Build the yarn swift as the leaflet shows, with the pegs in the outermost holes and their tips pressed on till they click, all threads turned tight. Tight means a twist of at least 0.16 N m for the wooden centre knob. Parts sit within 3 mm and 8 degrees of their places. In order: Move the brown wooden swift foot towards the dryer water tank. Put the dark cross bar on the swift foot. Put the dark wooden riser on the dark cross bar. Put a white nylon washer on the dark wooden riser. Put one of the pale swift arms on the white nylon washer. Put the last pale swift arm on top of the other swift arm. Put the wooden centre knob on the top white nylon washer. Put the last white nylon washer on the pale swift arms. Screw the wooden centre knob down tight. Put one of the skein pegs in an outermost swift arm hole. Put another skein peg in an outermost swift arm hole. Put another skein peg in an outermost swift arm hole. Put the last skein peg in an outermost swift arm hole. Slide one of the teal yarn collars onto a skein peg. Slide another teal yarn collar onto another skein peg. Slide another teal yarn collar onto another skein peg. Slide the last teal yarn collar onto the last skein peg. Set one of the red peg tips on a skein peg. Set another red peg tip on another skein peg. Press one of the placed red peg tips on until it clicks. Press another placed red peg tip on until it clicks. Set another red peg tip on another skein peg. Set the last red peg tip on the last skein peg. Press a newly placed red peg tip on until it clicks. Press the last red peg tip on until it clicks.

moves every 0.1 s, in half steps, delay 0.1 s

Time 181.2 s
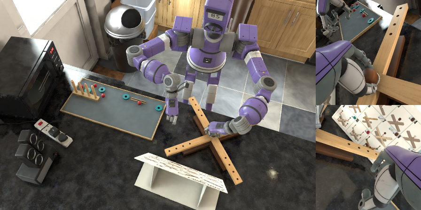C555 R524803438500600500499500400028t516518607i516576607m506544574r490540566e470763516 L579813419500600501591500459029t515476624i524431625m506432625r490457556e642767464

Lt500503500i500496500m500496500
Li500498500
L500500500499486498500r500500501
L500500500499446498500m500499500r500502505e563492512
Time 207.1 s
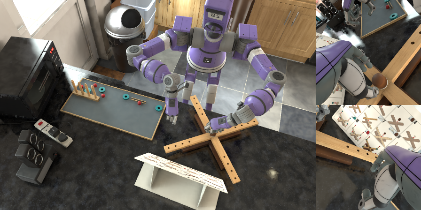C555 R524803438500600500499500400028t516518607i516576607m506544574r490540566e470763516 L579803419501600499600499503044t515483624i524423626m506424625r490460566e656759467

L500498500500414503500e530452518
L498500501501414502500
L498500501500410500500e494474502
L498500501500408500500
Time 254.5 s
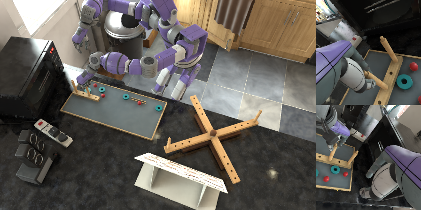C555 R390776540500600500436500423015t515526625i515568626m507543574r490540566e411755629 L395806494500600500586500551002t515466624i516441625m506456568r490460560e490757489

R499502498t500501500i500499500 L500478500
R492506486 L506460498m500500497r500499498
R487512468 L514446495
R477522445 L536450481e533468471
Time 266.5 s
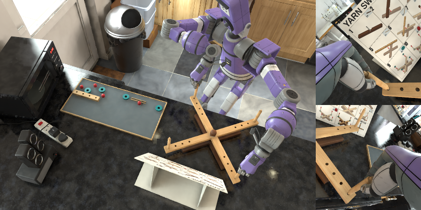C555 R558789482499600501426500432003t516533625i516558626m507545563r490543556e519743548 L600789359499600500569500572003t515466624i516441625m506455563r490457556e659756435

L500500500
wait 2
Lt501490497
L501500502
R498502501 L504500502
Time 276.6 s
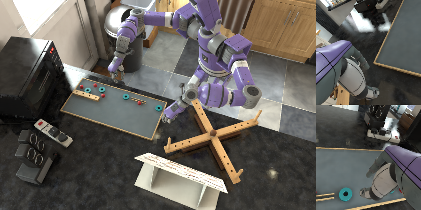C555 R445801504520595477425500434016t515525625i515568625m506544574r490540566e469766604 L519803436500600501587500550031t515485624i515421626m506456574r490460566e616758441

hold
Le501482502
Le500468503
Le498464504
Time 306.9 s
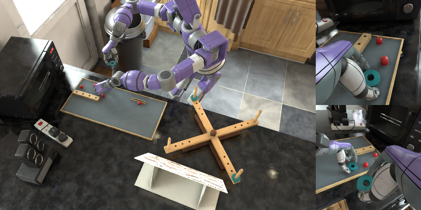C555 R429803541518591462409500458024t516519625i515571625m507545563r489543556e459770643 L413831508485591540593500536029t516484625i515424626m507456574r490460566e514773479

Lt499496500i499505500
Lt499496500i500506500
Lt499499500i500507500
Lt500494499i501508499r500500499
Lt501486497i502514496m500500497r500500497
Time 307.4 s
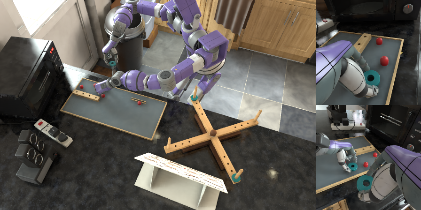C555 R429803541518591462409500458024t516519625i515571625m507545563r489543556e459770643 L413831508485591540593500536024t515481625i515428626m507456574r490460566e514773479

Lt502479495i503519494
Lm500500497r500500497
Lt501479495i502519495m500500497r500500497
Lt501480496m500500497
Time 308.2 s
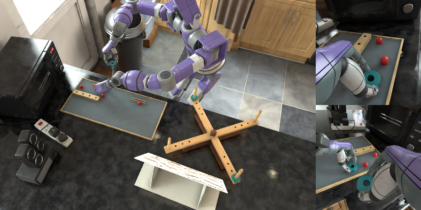C555 R429803541518591462409500458024t516519625i515571625m507545563r489543556e459770643 L413831508485591540593500536022t516480624i515430625m507456568r490459560e514773479

R447450464 L505474486t501482496i502516496m500500497r500499497e508480487
R445444461 L511456477t501488498i502510498m500499497e515468477
R459456470 L523446466t500490498i501509498r500499498
R481478487 L538444453
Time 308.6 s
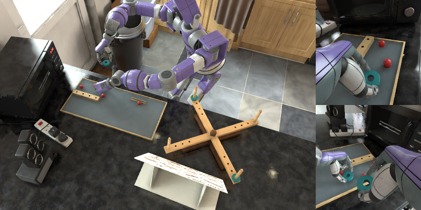C555 R419794534518591462409500458024t516519625i515571625m507545563r489543556e455767634 L414825505485591540593500536022t515480624i515430625m507456564r490458557e516769476

L552448445i501510498
L561458441t501487498i502512498r500499500
L568462434t501485497i502514497e571476444
L568466436t501484497i502516496e571476451
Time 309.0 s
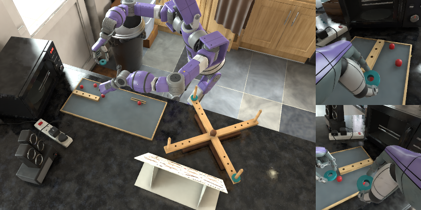C555 R417791532518591462409500458024t516519625i515571625m507545563r489543556e454766631 L425814493485591539593500536023t515480624i515429625m507455563r490457556e528763464

L568466436t501482496i502518495e574484456
L569466435t502480496i503520495e575488461
L568464436e573488467
L566466435e576492472
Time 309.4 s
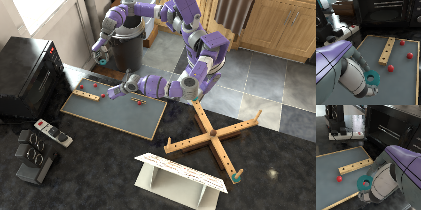C555 R417791532518591462409500458024t516519625i515571625m507545563r489543556e454766631 L440807479485591539593500536022t515480624i515430625m507455563r490457556e544759454

L568464434e574496476
L568466436e573494482
L568466436
L564466439
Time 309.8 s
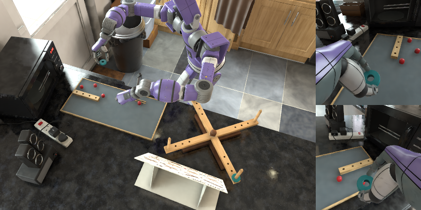C555 R417791532518591462409500458024t516519625i515571625m507545563r489543556e454766631 L453800467485591539593500536022t515479625i515429626m507455563r490457556e560758449

L553474450t502483496i502517495
L536480464t501485497i501515496
L520490480t501487497i501513497
L509496491500500500500t501491498i501509498
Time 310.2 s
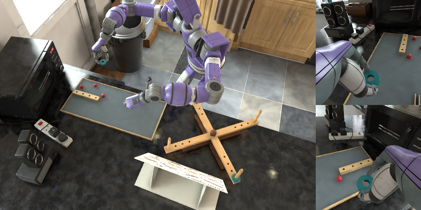C555 R417791532518591462409500458024t516519625i515571625m507545563r489543556e454766631 L467793454485591540593500536022t516479624i515429625m507455563r490457556e571757447

hold
hold
hold
B500500502
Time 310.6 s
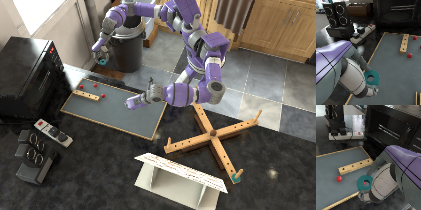C555 R417791532518591462409500458024t516519625i515571625m507545563r489543556e454766631 L468792453485591540593500536023t516480624i515429625m507455563r490457556e572758447

B500499508
B500498518
B501498528
B502497536
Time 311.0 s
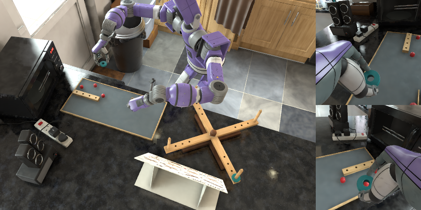C555 R418791527519591462411500455024t516519625i515571625m507545563r489543556e452766629 L472792450483591539592500539023t516480624i515429625m507455563r490457556e576758448

B502496543
B502495551
B502495559
L500500500 B502494564
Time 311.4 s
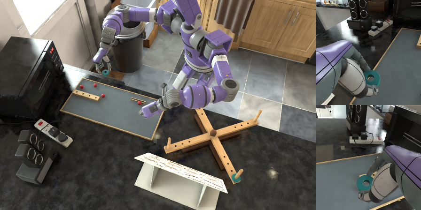C555 R425791508524591466418500442024t516519625i515571625m507545563r489543556e444766614 L489792439478591536585500552023t516480624i515429625m507455563r490457556e590758451

B503494569
B503494572
B503493577
R500500500 B503493580
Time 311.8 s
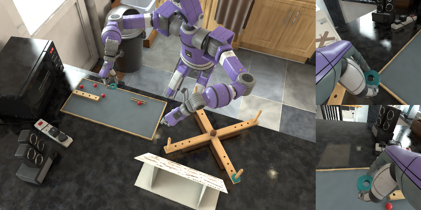C555 R440791481531591472433500426024t516519625i515571625m507545563r489543556e436766590 L517792427471591531572500569023t516480624i515429625m507455563r490457556e613758461

B504493579
B504493580
B503493577
B503493575
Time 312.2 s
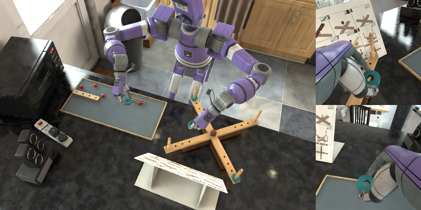C555 R464791454537591480453500412024t516519625i515571625m507545563r489543556e433766559 L552792422464591522553500585023t516480624i515429625m507455563r490457556e636758478

B503493572
B503494568
B502495563
B502495556
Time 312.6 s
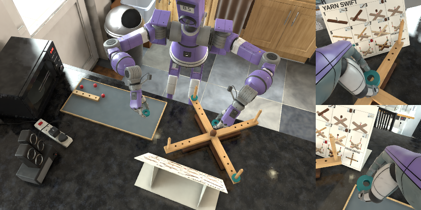C555 R489791437541591489473500404024t516519625i515571625m507545563r489543556e437766532 L582792425460591514533500594023t516480624i515429625m507455563r490457556e653758498

B502495550
B502496542
B501497533
B501498525
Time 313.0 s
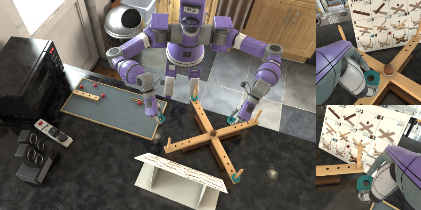C555 R508791429542591495487500401024t516519625i515571625m507545563r489543556e443766514 L602792430458591508519500598023t516480624i515429625m507455563r490457556e662758514

B500499516
hold
hold
hold
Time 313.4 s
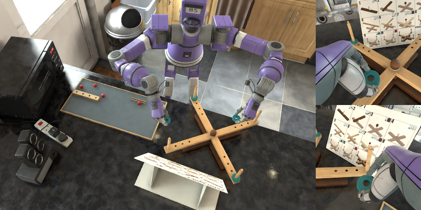C555 R513791427542591496491500400024t516519625i515571625m507545563r489543556e446766508 L608792432458591506515500599023t516480624i515429625m507455563r490457556e665758520

hold
hold
hold
R502488489 L510490503
R502472476 L524478505
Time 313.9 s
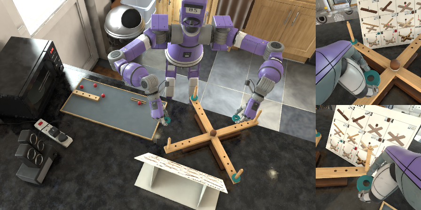C555 R513791427542591496491500400024t516519625i515571625m507545563r489543556e446766509 L607792432458591507516500599023t516480624i515429625m507455563r490457556e664758520

R506452456 L541462510
R508442440 L555450515
R509450424 L567446518
R511472416t501511498i500491499 L573454519
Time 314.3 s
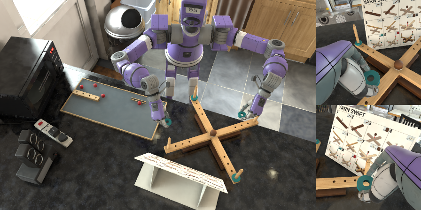C555 R514782418542591497491500400024t516519625i515571625m507545563r489543556e453762502 L616785434458591506515500599023t516480624i515429625m507455563r490457556e667756524

R510500421t501513497i501490498 L578476520
R508520435t501515497i501487498 L578496520
R504526458t501516497i502485497 L571512520
R502518479t501517497i502483496 L556522516t499490499
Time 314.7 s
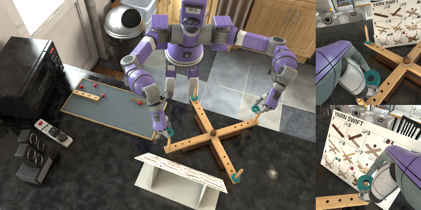C555 R516780402542591497492501400023t516521624i515572625m507545563r489543556e467760493 L633779439458591506515500599023t516480624i515429625m507455563r490457556e670756530

R500510493t501515497i502484496 L533520508
Rt500509498i501490498 L512514503
Rt500507499i502492499 L503510500
hold
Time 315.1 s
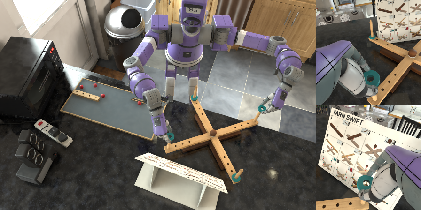C555 R517783399542591496491500400023t516520624i514572625m507545563r489543556e469761492 L641783441458590506516500599023t514480625i515429625m507455563r490457556e671758533

Lt502490498
hold
hold
R499504498 L498500501
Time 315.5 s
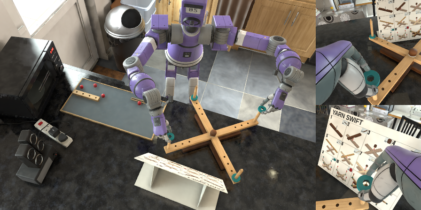C555 R517783399542591496491500400024t516520624i516572626m507545563r489543556e469761492 L641783441458591507516500599023t515480624i515429625m507455563r490457556e671758533

R499508498 L498500504
R500510500 L500504503
R500510500 L498508501
R500510500 L500512500e502496506
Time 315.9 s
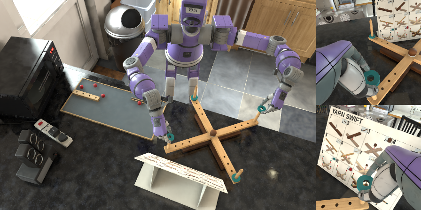C555 R517784399542591496491500400024t516520624i516572626m507545563r489543556e469762492 L641783441458591506515500599023t515480624i515429625m507455563r490457556e672759534

R500508500 L500512500
R500508497e498496501 L500508500
R500508497 L500510500
R500506500 L500508500
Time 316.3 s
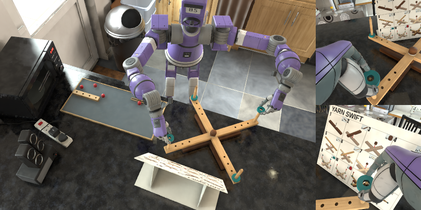C555 R517786399542591496491500400024t516520624i516572626m507545563r489543556e469762492 L641786441458591507516500599023t515480624i515429625m507455563r490457556e672758534

R500506500 L500506500
R500508500 L500506500
R500508500 L500506500
L500504500
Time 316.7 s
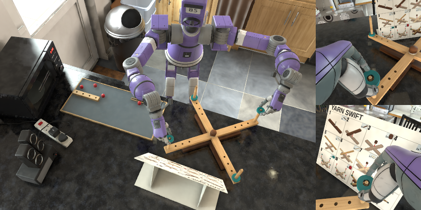C555 R517788399542591496491500400023t516520624i516572626m507545563r489543556e469762492 L641787441458591507516500599023t515480624i515429625m507455563r490457556e672759534

hold
hold
R500508500 L500510500
R500518500 L500520500
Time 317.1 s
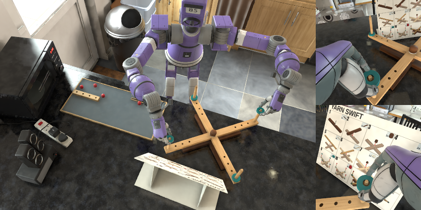C555 R517788399542591496491500400023t516520624i516572626m507545563r489543556e468763492 L641788441458591506516500599023t515480624i515429625m507455563r490457556e672759535

R500534500 L500534500
R498546501 L500546500
R498554501 L500554500
R500556500 L502556499
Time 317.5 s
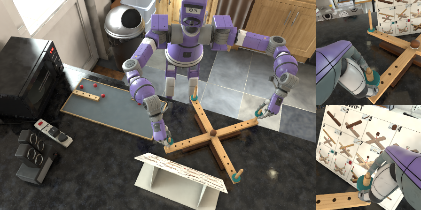C555 R517797399542591496491500400023t516520624i516572626m507545563r489543556e468767492 L641797441458591507516500599023t515480624i515429625m507455563r490457556e672761535

R500556500 L502556499
R500554500 L501556502
R500546500 L501548502
R500536500 L500536500
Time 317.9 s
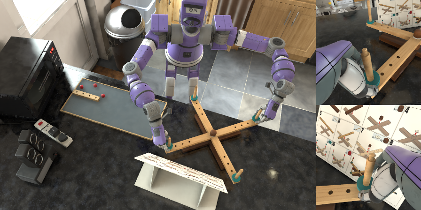C555 R517809399542591496491500400023t516520624i516572626m507545563r489543556e467773493 L641809442458591507516500599023t515480624i515429625m507455563r490457556e673764536

R500524500 L500524500
R500512500 L500512500
hold
L500502500
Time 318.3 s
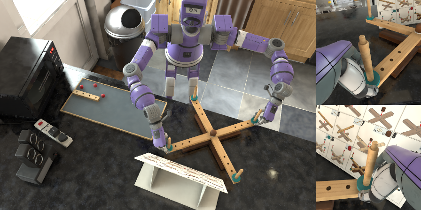C555 R517814399542591496491500400023t516520624i516572626m507545563r489543556e467776494 L641814441458591507516500599023t515480624i515429625m507455563r490457556e672766536

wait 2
Rt500506499i500494499 Lt501493499i501507499
Rt500502500i500498500 Lt500498500i500502500
Rt500499500i500501500 Lt500501500i500499500
Rt500499500i500501500 Lt500501500i500499500
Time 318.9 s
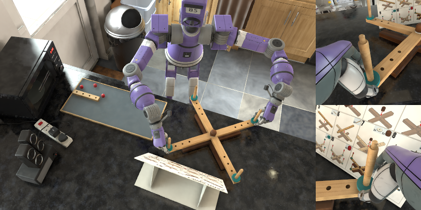C555 R516813399542591496491500400024t516519625i515572626m507545563r489543556e467776494 L641814441458591507516500599024t516481625i515428626m507455563r490457556e672766536

Rt500498500i500502500 Lt500502500i500498500
Rt500498500i500502500 Lt500502500i500498500
Rt500495500i500506500m500500502r500499502 Lt500505500i500494500m500500502r500501502
Ri500506500m500499506r500499505 Li500493500m500501506r500501505
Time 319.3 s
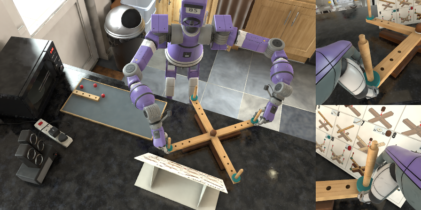C555 R516813399542591496491500400028t516517625i515575626m507545563r489543556e467776494 L641814441458591507516500599027t515483625i515426626m507455563r490457556e672766536

Rt499497500m500498507 Lm500502507r500503507
Rm500499507r501499505 Lm500501507r500502507
Rm500500506r501499505 Lm499500506
Lr500500503
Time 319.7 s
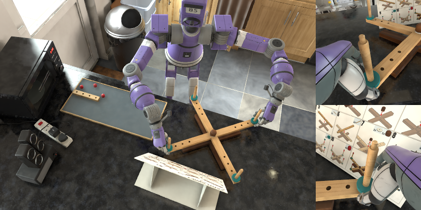C555 R516813399542591496491500400033t515513625i515580626m507543571r490542561e467776494 L641814441458591507516500599033t515487624i515420626m507457571r490460564e672766536

Rr500499504
Rr500499502 Lm500500501
R500498500 L500498500
R496492501 L500490500
R491480501e493482500 L500480500
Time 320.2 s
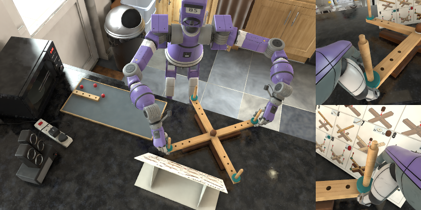C555 R516813399542591496491500400034t515513625i515580626m507544574r490540566e467776494 L641814441458591507516500599034t515487624i515420626m506457574r490460566e672766536

R481458501 L500460500
R471436504 L500438500
R462422505500500503500 L500420500e499474496
R461412508500498503500t500503500i500497500 L497408500
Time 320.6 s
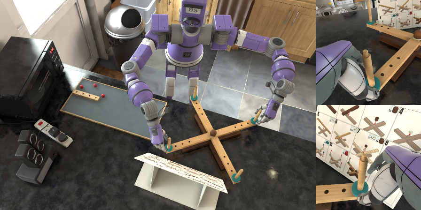C555 R512805399542591496491500400034t515513625i515580626m507544574r490540566e465771494 L641805441458591506515500599034t515487624i515419626m506457574r490460566e673764536

R469428522500496507500t500508500i500491500 L487416499500500497500
R483458542501492512500t500502500i500498500 L472438498
R502494565500488520500t500508499i500492499m500500499r500500499 L445470495498500494500
R515520585499484526500t500503500m500500501r500499500e453496534 L421500493499500491500
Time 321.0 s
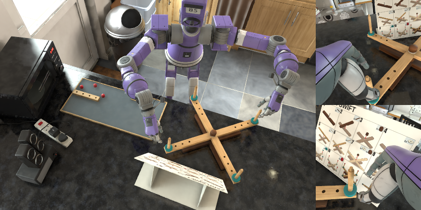C555 R506790405537593497494499400026t515518625i515574626m507544574r490540566e459764497 L638788441459591506515500599034t515487624i515419626m506457574r490460566e672759534

R523538597501482529500t500504500r500500501e455500537 L409520494499500488500
R526540597499482530500t500503500r500500501e465502530 L405526492497500490500
R527544596501482532500t500505499i500495499m500500499r500500499e473504524 L405528492497500490500
R522538585502482526500t500501500i499500500m499500500r500500499e481502518 L417524494499500491500
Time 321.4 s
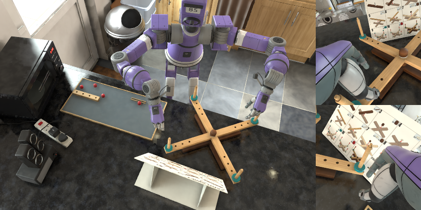C555 R509796425517599499507497400019t515522624i515569625m507543574r490540566e450764505 L619790439467594505515500599034t515487624i515419626m506457574r490460566e669757529

R518528566502486520500t500504500i500497500 L435520495498500494500
R513520545502492513500t500510498i501492498m500500498r500501498 L456514497499500496500
R508510521502496506500t500502500i500499500m501500500r500500501 L477506499
R502504506501498502500t500497501i500504501m500500501
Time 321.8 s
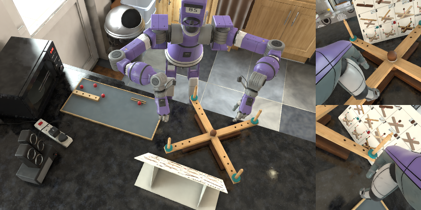C555 R512803440501600499517499401012t515527624i515566625m506543574r490540565e447765508 L605795438472596504515500599034t515487624i515419626m506457574r490460566e665757522

hold
hold
Rt500499500 B500500499
B500498494
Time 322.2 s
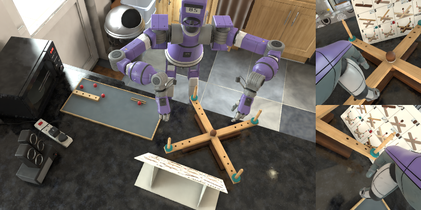C555 R513803440500600500518500402016t515525625i516569626m506543575r490540566e447765508 L604795438472596504515500599034t515487624i515419626m506457574r490460566e665757521

B499495486
B498492475
B497490465
B497487455
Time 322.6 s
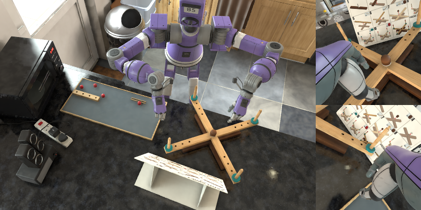C555 R505803442500600500514500401017t515525625i516569626m506543575r490540566e442765513 L597795436472596506519500598034t515487624i515419626m506457574r490460566e661757517

L500500500 B496484446
B496481440
B495479433
B494478429
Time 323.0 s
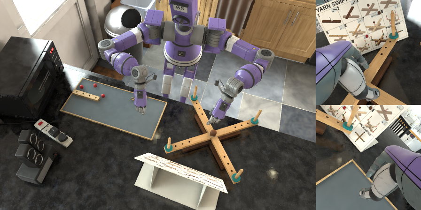C555 R478803453500600500498500400017t515525625i516569626m506543575r490540566e426765533 L567795433473596510535500594034t515487624i515419626m506457574r490460566e643757502

B494477424
B494477423
B494477422
B494477423
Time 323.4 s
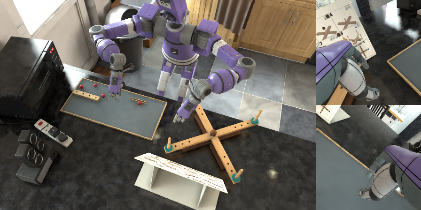C555 R441803476500600500475500403017t515525625i516569626m506543575r490540566e410765565 L524795436476596516555500583034t515487624i515419626m506457574r490460566e614757486

B494477425
B494478429
B494479432
B495482440
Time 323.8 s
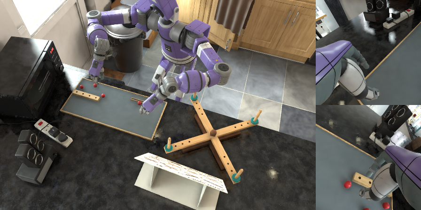C555 R411803508500600500453500412017t515525625i516569626m506543575r490540566e401765602 L482795449481596521573500568034t515487624i515419626m506457574r490460566e581757477

B496484447
B497487455
B498489463
B498492473
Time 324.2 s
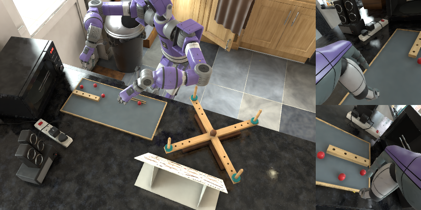C555 R395803534500600500439500421017t515525625i516569626m506543575r490540566e400765628 L455795465485596524583500555034t515487624i515419626m506457574r490460566e557757475

B499495485
hold
hold
hold
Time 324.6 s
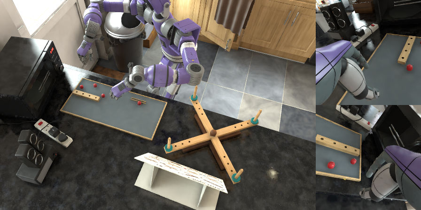C555 R390803543500600500435500424017t515525625i516569626m506543575r490540566e401765637 L446795471486596524586500551034t515487624i515419626m506457574r490460566e549757476

hold
hold
R495508489500504500500
R490516475500508500500
